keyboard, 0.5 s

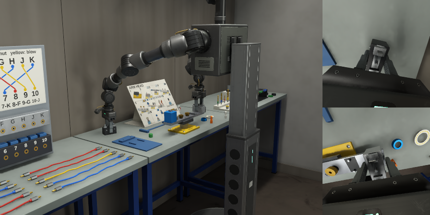R 250 501 2219, 0 100 0, 61 0 79, 52. L -330 587 2004, 0 100 -1, -53 0 84, 40. Base. Camera 613, 0 22 98, 100 1 0

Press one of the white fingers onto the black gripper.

R> a7 r65 w19 L> d53 r68 w15 e7 x10
